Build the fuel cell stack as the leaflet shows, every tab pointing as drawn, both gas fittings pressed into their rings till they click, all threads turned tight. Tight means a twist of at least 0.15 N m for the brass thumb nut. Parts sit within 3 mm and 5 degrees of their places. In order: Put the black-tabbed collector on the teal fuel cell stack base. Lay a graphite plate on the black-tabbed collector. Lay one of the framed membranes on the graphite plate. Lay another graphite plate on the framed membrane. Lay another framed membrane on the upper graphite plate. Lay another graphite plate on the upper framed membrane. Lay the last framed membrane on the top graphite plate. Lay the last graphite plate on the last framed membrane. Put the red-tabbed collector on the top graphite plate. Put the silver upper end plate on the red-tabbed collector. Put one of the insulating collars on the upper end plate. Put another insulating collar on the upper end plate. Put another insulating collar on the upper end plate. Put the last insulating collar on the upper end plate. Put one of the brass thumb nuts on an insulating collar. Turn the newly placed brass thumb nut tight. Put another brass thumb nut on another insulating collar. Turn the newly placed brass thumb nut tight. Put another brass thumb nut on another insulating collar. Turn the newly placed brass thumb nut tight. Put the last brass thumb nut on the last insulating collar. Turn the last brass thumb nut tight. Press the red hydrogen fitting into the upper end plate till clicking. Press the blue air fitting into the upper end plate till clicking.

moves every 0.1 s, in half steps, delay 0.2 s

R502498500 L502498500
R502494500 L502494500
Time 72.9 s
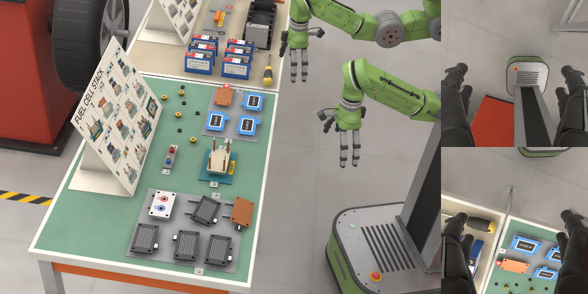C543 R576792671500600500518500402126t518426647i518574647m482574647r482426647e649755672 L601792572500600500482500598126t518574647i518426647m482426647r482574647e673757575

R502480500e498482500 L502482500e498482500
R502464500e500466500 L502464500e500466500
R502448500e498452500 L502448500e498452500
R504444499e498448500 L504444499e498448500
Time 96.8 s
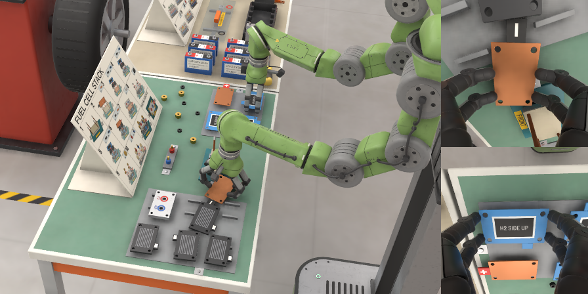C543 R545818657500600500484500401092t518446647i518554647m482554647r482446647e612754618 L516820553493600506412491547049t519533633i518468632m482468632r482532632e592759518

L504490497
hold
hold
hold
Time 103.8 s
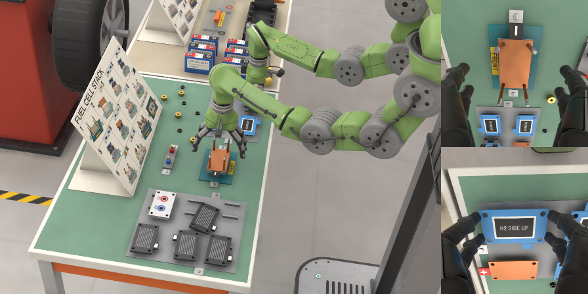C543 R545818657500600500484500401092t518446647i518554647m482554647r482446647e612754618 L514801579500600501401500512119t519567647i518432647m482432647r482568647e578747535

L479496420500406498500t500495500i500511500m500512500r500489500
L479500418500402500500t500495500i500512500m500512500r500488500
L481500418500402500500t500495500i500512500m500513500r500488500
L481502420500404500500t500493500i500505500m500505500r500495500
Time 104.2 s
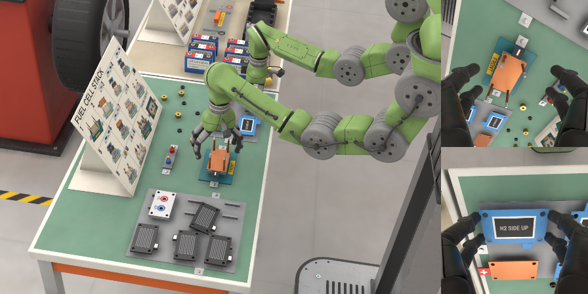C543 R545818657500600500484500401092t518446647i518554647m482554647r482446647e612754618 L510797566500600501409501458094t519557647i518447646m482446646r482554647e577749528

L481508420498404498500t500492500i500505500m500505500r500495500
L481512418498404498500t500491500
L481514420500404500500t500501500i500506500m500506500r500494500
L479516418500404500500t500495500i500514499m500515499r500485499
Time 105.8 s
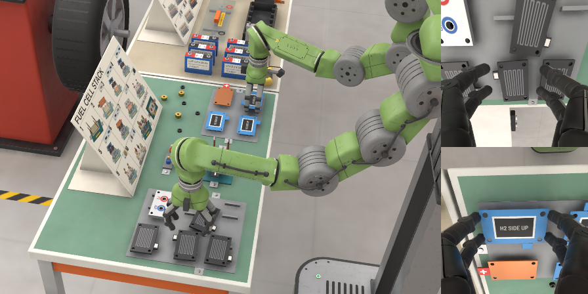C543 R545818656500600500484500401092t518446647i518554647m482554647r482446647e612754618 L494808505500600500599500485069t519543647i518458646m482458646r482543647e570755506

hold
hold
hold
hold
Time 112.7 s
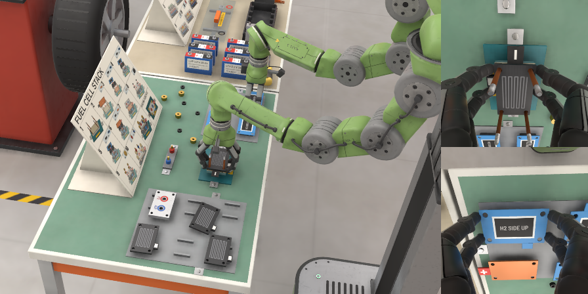C543 R545818657500600500484500401092t518446647i518554647m482554647r482446647e612754618 L513815573500600500401500517057t519536646i518464646m482464646r482537646e579753532

Li500496500m500496500
hold
hold
hold
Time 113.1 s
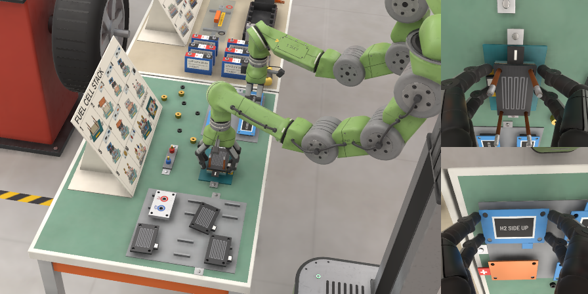C543 R545818657500600500484500401092t518446647i518554647m482554647r482446647e612754618 L513815573500600500401500517065t519540646i518460646m482460646r482540646e579753532

hold
R502484498 L502486498
R501470492502494500500 L502470498
R492460471502468500500 L502444498
R482460446500440500500 L503426495t500503500i500497500m500497500r500503500
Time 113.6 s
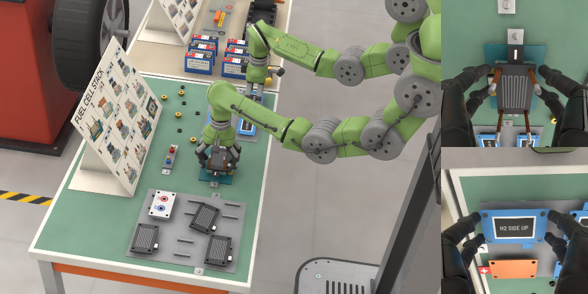C543 R545816656500600500485500401092t518446647i518554647m482554647r482446647e612754617 L513812573500600500401500517065t519541646i518460646m482460646r482540646e579752532

R476464427500418500500 L501422482t500508500i500492500m500492500r500508500
R472468417500408500500 L499432462500500498500t500513500i500487500m500487500r500513500
R470472411500402500500 L496456430t500516500i500483500m500483500r500517500
R470472411498400500500e492492489 L493478404t500513500i500486500m500486500r500514500e508492458
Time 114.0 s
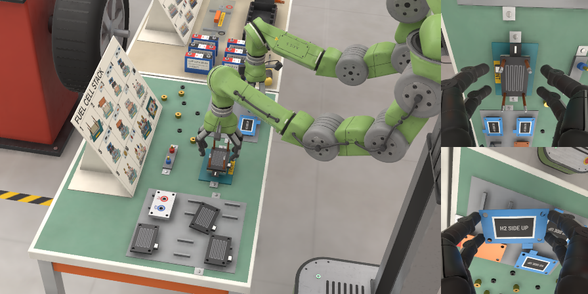C543 R539808641500600501544501410092t518446647i518554647m482554647r482446647e612751613 L513797568500600500401500517085t519551647i518450647m482450647r482550647e579749530

R469472409498400500500 L493492388t500508500
R470468411498400500500 L492494386
R472472411500400500500 L494496386
R470470413500400500500 L495492388
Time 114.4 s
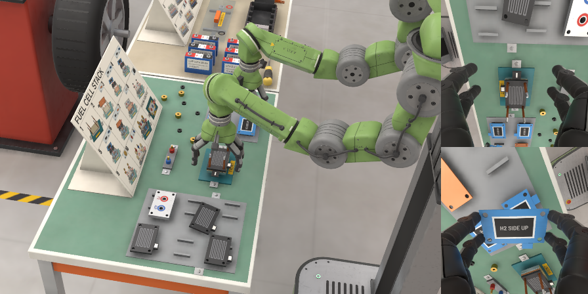C543 R533803625500600500588500453092t518446647i518554647m482554647r482446647e609748609 L511795549500600501401500517107t519562647i518439647m482439647r482561647e582749521

R470474413498400500500 L495494390
R470478413498400500500 L495494390
R470486413498400500500 L494496396
R470492413498400500500 L495494408
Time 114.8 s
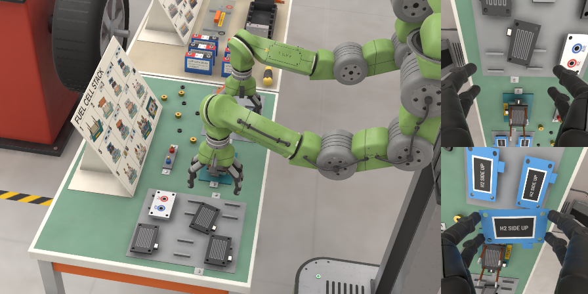C543 R526798605500600500595500531092t518446647i518554647m482554647r482446647e604743605 L509794524500600501401500517107t519562647i518439647m482439647r482561647e584749513

R470494413498400502500 L497496432
R472496415498402502500 L498496456
R475498423498408500500 L501498480
R479498432498420500500
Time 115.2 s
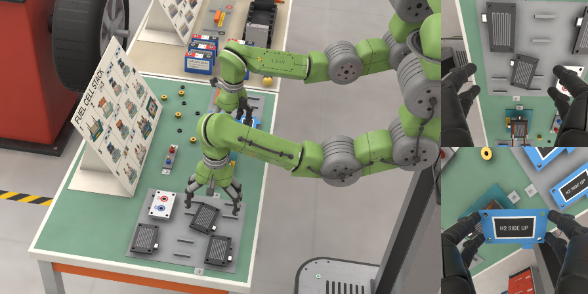C543 R520797589500600500560500580092t518446647i518554647m482554647r482446647e597739599 L508793511501600501401500517107t519562647i518439647m482439647r482561647e583748508

R483496450498442502500 L502498502
R490498469498462502500
R496498486498482502500
hold
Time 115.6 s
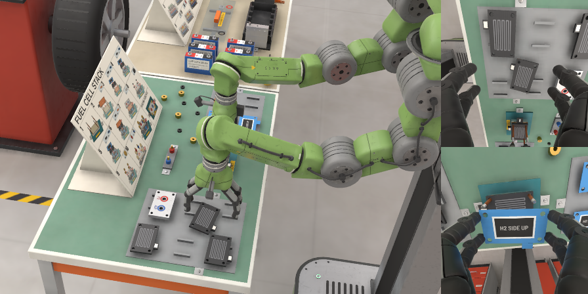C543 R516797578501600500519500598092t518446647i518554647m482554647r482446647e591736595 L508793511500600500401500517107t519562647i518439647m482439647r482561647e583748508

R504498501
hold
R502498502500500500500
hold
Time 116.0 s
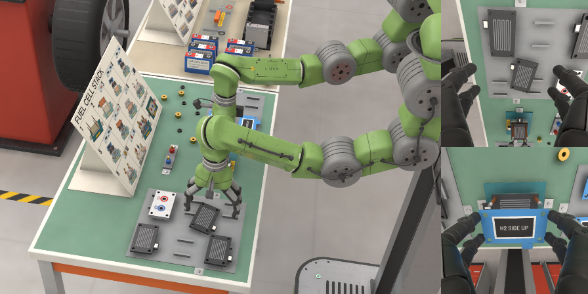C543 R516797578500600499517501599092t518446647i518554647m482554647r482446647e592736594 L508793511500600500401500517107t519562647i518439647m482439647r482561647e583748508

hold
L502498502
hold
L504498501
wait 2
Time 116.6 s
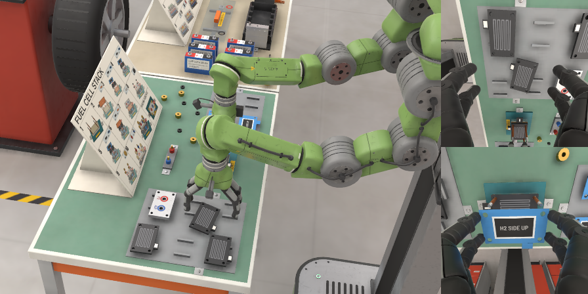C543 R516797578500600500516500599092t518446647i518554647m482554647r482446647e591736594 L508793511500600500401500517107t519562647i518439647m482439647r482561647e584748508

R498508502
R493516505
R493520505
R496518503
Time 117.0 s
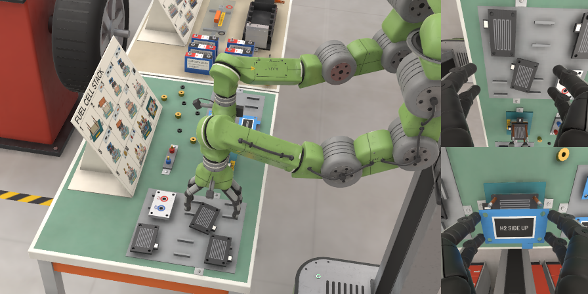C543 R515798578500600500516500599092t518446647i518554647m482554647r482446647e591736594 L509793511500600500401500517107t519562647i518439647m482439647r482561647e584748508

R500520502 L502498502
R502522502
R502532502
R502542502
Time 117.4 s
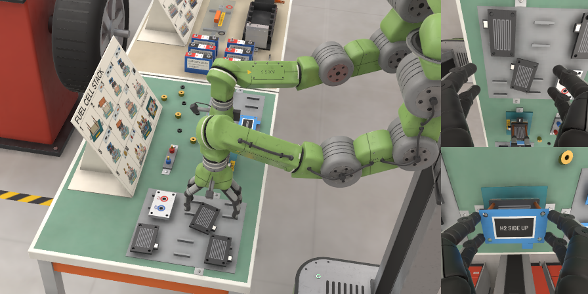C543 R514802578500600500516500599092t518446647i518554647m482554647r482446647e590738594 L508793511500600500401500517107t519562647i518439647m482439647r482561647e584748508

R502546502
R502538502
R502526502
R502514500t500503500i500495500m500494500r500507500
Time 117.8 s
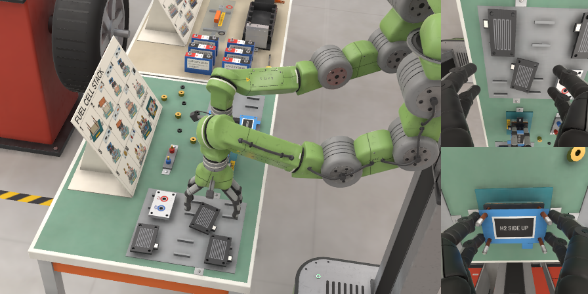C543 R514811578501600500516500599092t518446647i518554647m482554647r482446647e589741594 L508793511500600500401500517107t519562647i518439647m482439647r482561647e584748508

Rt500501500i500498500m500498500r500502500
R504502501t500499500i500501500m500501500r500499500
Rt500499500i500501500m500501500r500498500
Rt500498500i500502500m500502500r500498500
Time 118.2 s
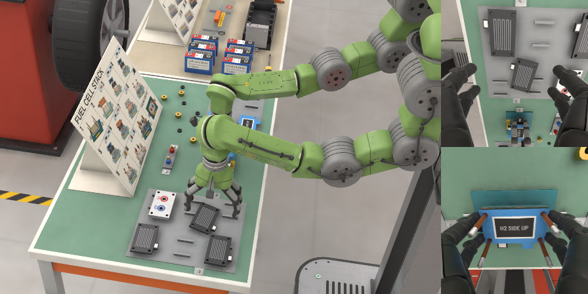C543 R514813578500600500516500599094t518445647i518555647m482555647r482445647e589741594 L509793511500600500401500517107t519562647i518439647m482439647r482561647e584748508

Rt500497500i500503500m500503500r500498500
Rt500496500i500503500m500504500r500497500
Ri500503500
Rm500502500
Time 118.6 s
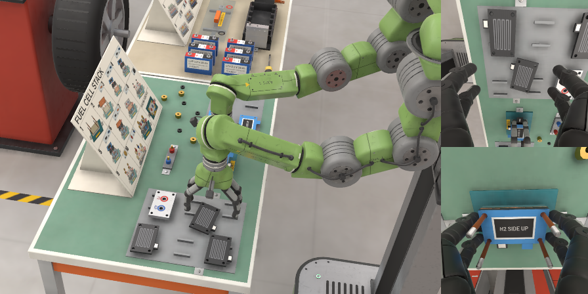C543 R514814578500600500516500599099t518442647i518557647m482557647r482443647e589742594 L508793511500600500401500517107t519562647i518439647m482439647r482561647e584748508

Rr500499500
Ri500501500m500501500
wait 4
R502498502
hold
hold
R502484502
R502468502502500500500
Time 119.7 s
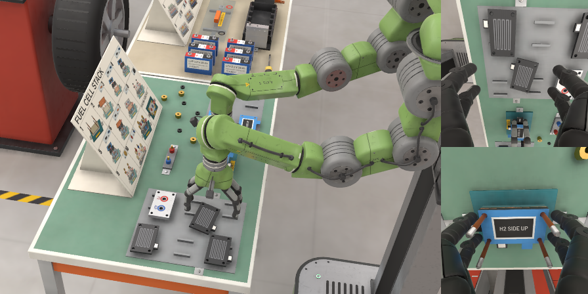C543 R514814579500600500516500599103t518440647i518559647m482560647r482441647e589742594 L508793511500600500401500517107t519562647i518439647m482439647r482561647e584748508

R502442502
R505424505t500498500i500503500m500502500r500497500
R508424527
R516442554500500500500
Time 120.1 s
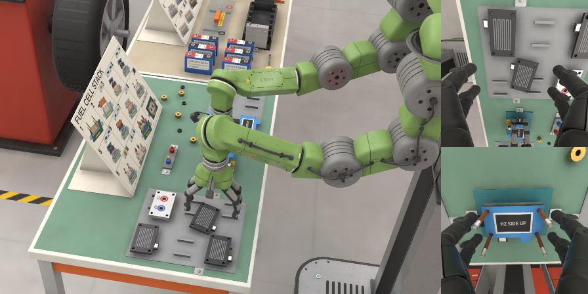C543 R514803579500600500516500599104t518439647i518560647m482560647r482440647e590738595 L508793511501600500401500517107t519562647i518439647m482439647r482561647e584748508

R522466584
R526484603
R528494613
R528496615
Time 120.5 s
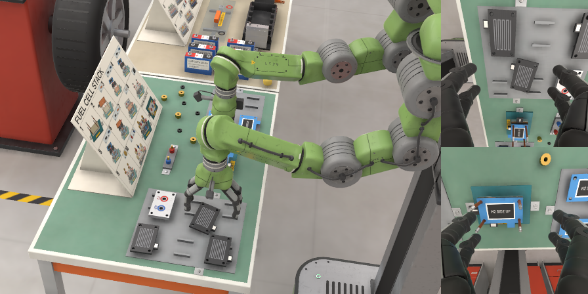C543 R517795591499600500516500599108t518438647i518562647m482561647r482438647e595737600 L508793511501600500401500517107t519562647i518439647m482439647r482561647e584748508

R528494613
R528494613
R527494611
R529494611
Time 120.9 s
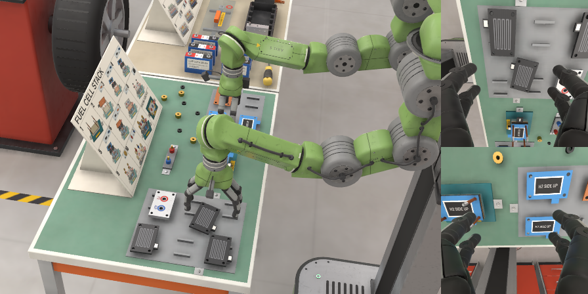C543 R523794617499600500516500599108t518438647i518562647m482561647r482438647e600736608 L508793511500600500401500517107t519562647i518439647m482439647r482561647e584748508

R527494605
R525496595
R518496572
R513496547
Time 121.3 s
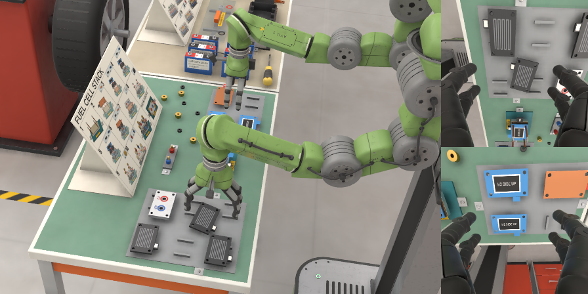C543 R528794636500600500516500599108t518438647i518562647m482561647r482438647e602735615 L508793511500600500401500517107t519562647i518439647m482439647r482561647e584748508

R507496521
hold
R502498498
hold
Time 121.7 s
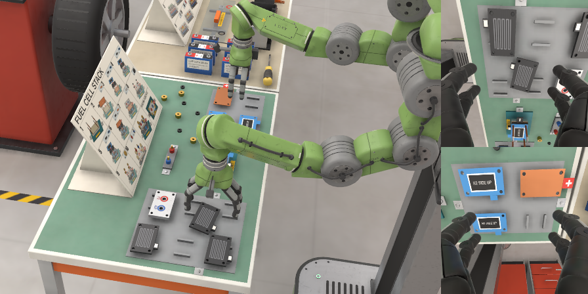C543 R530793645500600500516500599108t518438647i518562647m482561647r482438647e602735617 L508793511500600500401500517107t519562647i518439647m482439647r482561647e584748508

hold
hold
R493506493 L503502495500488500500
R483518482 L505508491500474502500
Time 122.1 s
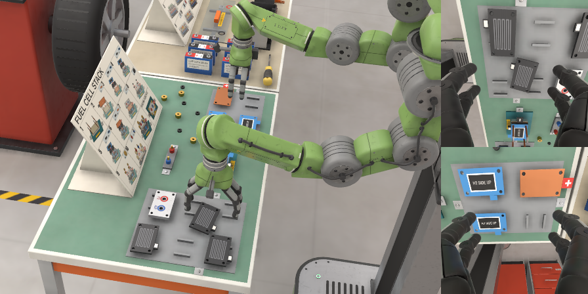C543 R529793645500600500516500599108t518438647i518562647m482561647r482438647e602735617 L508793511500600500401500517107t519562647i518439647m482439647r482561647e584748508

R465536464500498500500e471498496 L507518481500450502500
R449548451 L511526474500428500500
R442554443 L512530468500410500500
R442554445500498502500 L511532466500400500500
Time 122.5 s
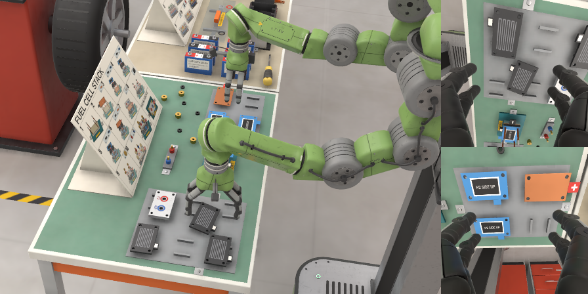C543 R524798640501600500516500599108t518438647i518562647m482561647r482438647e596735616 L509796509500600500400500492107t519562647i518439647m482439647r482561647e585751507

R456540458 L513534466500396500500
R472524472 L513534466500398500500
R490512487 L514530468500404500500
R499504496 L514528472500414500500
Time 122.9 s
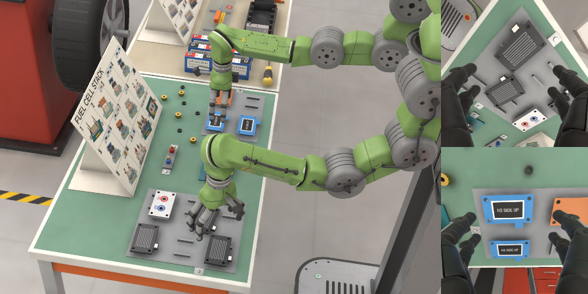C543 R513808630501600501515499599108t518438647i518562647m482561647r482438647e588737614 L511803502500600500429500429107t519562647i518439647m482439647r482561647e587757505

L511520478500436500500
L506512485500458500500
L501504494500480500500
hold
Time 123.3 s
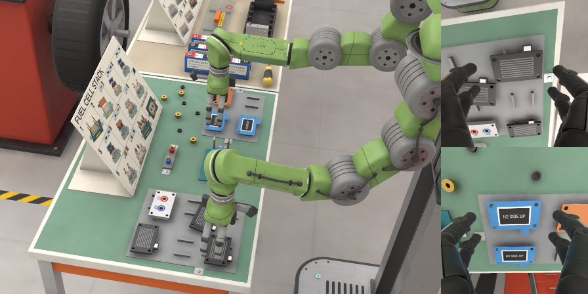C543 R512809629500600500515500599108t518438647i518562647m482561647r482438647e588737614 L513808496500600500479500402107t519562647i518439647m482439647r482561647e589760503

hold
hold
R502508500 L504510499498500500500
R502522500498500500500 L504522499
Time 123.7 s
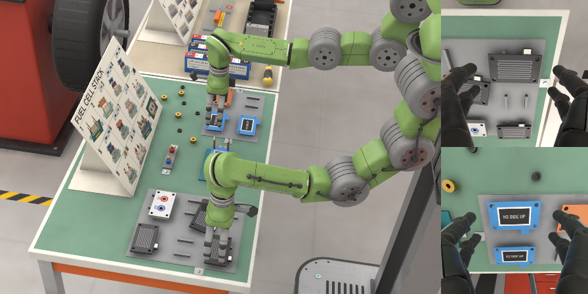C543 R512809629500600500515500599108t518438647i518562647m482561647r482438647e588737614 L513809496500600500481500402107t519562647i518439647m482439647r482561647e589760503

R502534502 L502534502
R502538502 L500538500
R502536502 L502538500
R502528500500500500500 L504528499
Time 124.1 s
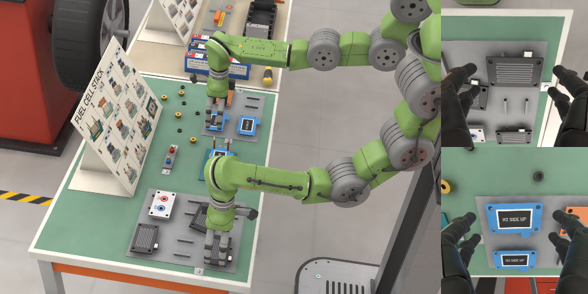C543 R512814629500600500515500599108t518438647i518562647m482561647r482438647e587739614 L513814496500600499481500402107t519562647i518439647m482439647r482561647e589762504

R502514500 L504514499
R502504500 L502504500
hold
Rt500504500i500499500m500498500r500502500 Lt500496500i500502500m500502500r500498500
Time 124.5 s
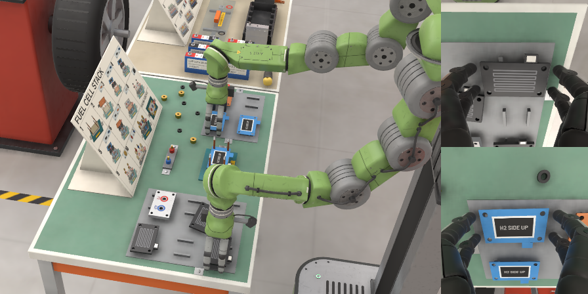C543 R512819629501600499515500599108t518438647i518562647m482561647r482438647e586740614 L513819496500600499481499402107t519562647i518439647m482439647r482561647e590763504

Rt500507500i500493500m500493500r500507500 Lt500494500i500505500m500505500r500495500
Rt500505500i500490500m500496500r500510500
Ri500496500m500496500r500504500 Li500505500m500505500r500495500
Ri500496500m500496500r500504500 Lt500499500i500505500m500505500r500495500
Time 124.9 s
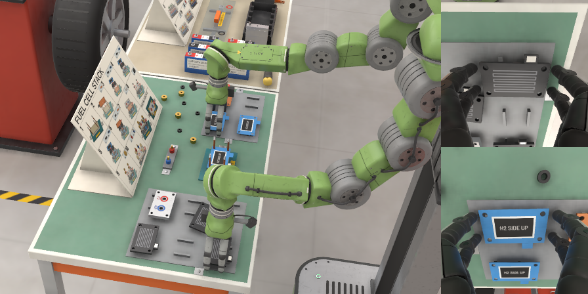C543 R512819629500600499515500599099t518443647i518558647m482557647r482442647e586740614 L513819496500600499481499402100t519557647i518442647m482442647r482558647e590763504

Rt500501500i500501500r500499500 Lt500499500
R504498499t500503500m500501500 Lt500498500i500501500m500501500r500499500
Rt500501500i500500499m500499500r500501500 Lt500496500
Rt500503500i500493500m500493500r500507500 Lt500498500i500506500m500506500r500494500
